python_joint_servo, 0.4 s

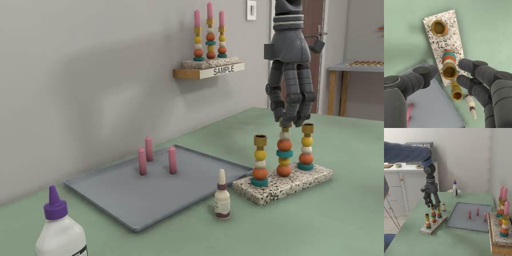R joints 132 56 -129 131 -74 15 32, 572 -337 164, -1 0 -100, -61 79 1, 31, tips 0 -28 177, 15 26 178, -15 26 178. Torso joints 474. Base. Camera 461 391 343, 40 -87 -27, -91 -41 -4
arm.servo_j([2.300, 0.973, -2.245, 2.279, -1.290, 0.269, 0.553])
arm.gripper.move(0.031)
arm.move_thumb(0.000, -0.028, 0.177)
arm.move_index(0.015, 0.026, 0.178)
arm.move_middle(-0.015, 0.026, 0.178)
torso.move(0.474)
base.move(0.000, 0.000, 0.000)

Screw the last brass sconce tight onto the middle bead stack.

arm.servo_j([2.309, 0.956, -2.263, 2.276, -1.278, 0.271, -0.213])
arm.gripper.move(0.032)
arm.move_index(0.015, 0.025, 0.178)
